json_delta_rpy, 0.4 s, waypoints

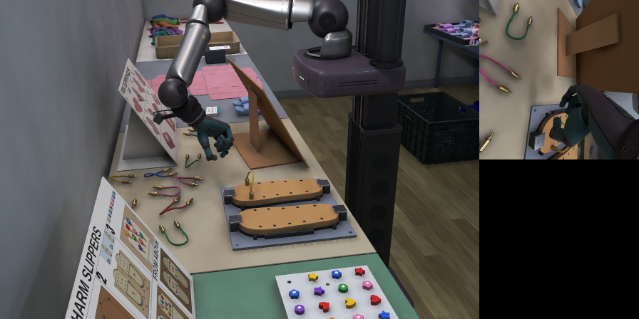R 408 159 96, -27 42 -87, -61 -77 -18, 12, tips 17 28 106, 17 67 108, 6 43 74, -10 40 66, -22 39 59. Base. Camera 495 1451 689, -10 -90 -42, -99 13 -4

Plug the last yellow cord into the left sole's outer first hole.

{"arm": {"position": {"x": 45.7, "y": -22.4, "z": 14.2}, "rotation": {"roll": -10.7, "pitch": -12.8, "yaw": 27.6}, "thumb": {"thumb_x": -0.1, "thumb_y": -0.1, "thumb_z": 0.0}, "index": {"index_x": 0.1, "index_y": 0.7, "index_z": -0.2}, "middle": {"middle_x": 0.0, "middle_y": 0.1, "middle_z": 0.2}, "ring": {"ring_x": 0.0, "ring_y": -0.1, "ring_z": 0.0}, "little": {"little_x": 0.4, "little_y": 0.3, "little_z": -0.8}}, "base": {"forward": -0.1, "left": 0.0, "turn_left": 0.0}}
